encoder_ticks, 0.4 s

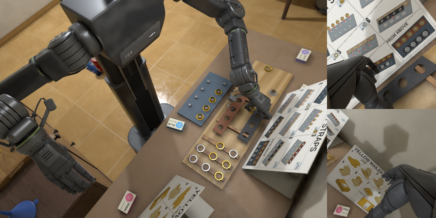R joints -66 66 95 135 88 -81 22, 330 -411 1195, 0 0 -100, 100 0 0, 81, tips 13 -10 103, 18 89 104, 3 90 105, -11 90 102, -24 88 86. L joints 36 39 -63 98 16 -65 64, 528 169 857, 0 0 -100, -100 -8 0, 35, tips 13 -7 93, 12 -72 94, 5 -37 62, -8 -33 55, -18 -33 50. Torso joints 820. Base. Camera 653 -321 1690, -46 28 -84, 72 67 -17
1292,2803,3125,3586,3053,1129,2297,81,13,-10,103,18,89,104,3,90,105,-11,90,102,-24,88,86,2454,2494,1336,3165,2230,1305,2778,35,13,-7,93,12,-72,94,5,-37,62,-8,-33,55,-18,-33,50,820,0,0,2048

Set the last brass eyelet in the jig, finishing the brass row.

1292,2804,3125,3586,3053,1129,2297,81,13,-10,103,18,89,104,3,90,105,-11,90,102,-24,88,86,2473,2576,1284,3151,2369,1516,2543,25,13,-15,91,13,-64,91,5,-37,62,-8,-34,55,-18,-33,50,820,0,0,2048
